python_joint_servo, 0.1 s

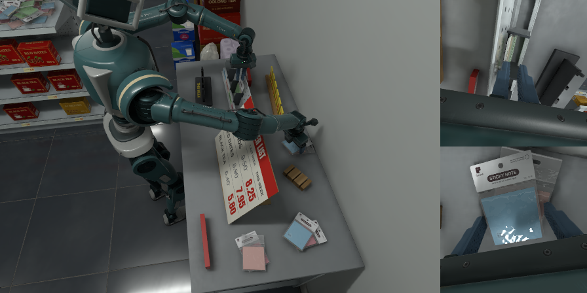R joints 84 47 -120 56 -75 44 9, 587 -433 24, 26 0 -97, -2 -100 0, 89. L joints 100 -12 -121 46 -57 78 116, 531 -58 169, -7 3 -100, -91 41 7, 13. Torso joints 484. Base. Camera -68 -825 993, 30 48 -82, 84 -54 0
right.servo_j([1.461, 0.812, -2.100, 0.984, -1.313, 0.769, 0.158])
right.gripper.move(0.089)
left.servo_j([1.741, -0.201, -2.118, 0.807, -0.993, 1.355, 2.021])
left.gripper.move(0.013)
torso.move(0.484)
base.move(0.000, 0.000, 0.000)

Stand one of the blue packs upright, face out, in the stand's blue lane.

right.servo_j([1.460, 0.812, -2.099, 0.984, -1.312, 0.769, 0.156])
right.gripper.move(0.068)
